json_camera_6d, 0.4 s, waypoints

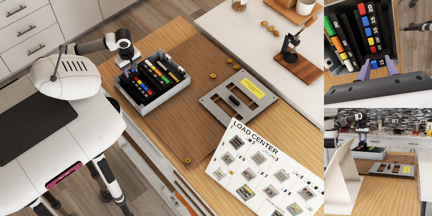R -144 -167 1717, 7 53 84, -79 55 -28, 39. Base. Camera 1476, -6 -54 -84
{"arm": {"position": [-0.144, -0.167, 1.717], "rotation": [0.614, 0.643, -0.458, -0.786, 0.548, -0.285], "gripper": 0.039}, "base": [0.000, 0.000, 0.000]}

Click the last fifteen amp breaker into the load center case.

{"arm": {"position": [-0.142, -0.151, 1.742], "rotation": [0.614, 0.643, -0.458, -0.786, 0.548, -0.285], "gripper": 0.000}, "base": [0.000, 0.000, 0.000]}
